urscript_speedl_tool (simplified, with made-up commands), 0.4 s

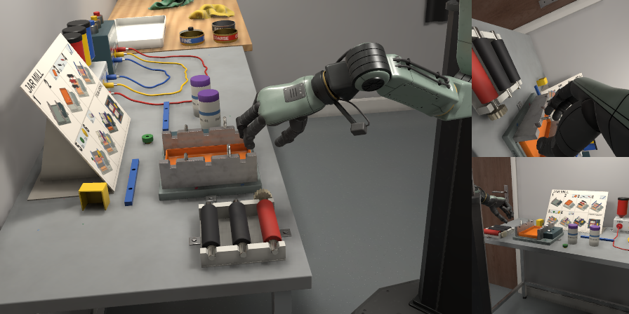R 33 511 1085, -30 81 51, -95 -22 -22, 44, tips 19 24 148, 30 87 150, 8 87 149, -13 48 80. Base. Camera 646, -2 45 89, 100 5 0

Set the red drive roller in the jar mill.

speedl(in_tool([0.172, 0.010, -0.073, -0.31, -0.18, 0.24]), a=5)
rq_move(158)
set_thumb([0.000, 0.000, 0.000])
set_index([0.000, 0.000, 0.000])
set_middle([0.000, 0.000, 0.000])
set_ring([0.000, 0.000, 0.000])
set_base([0.000, 0.000, 0.000])
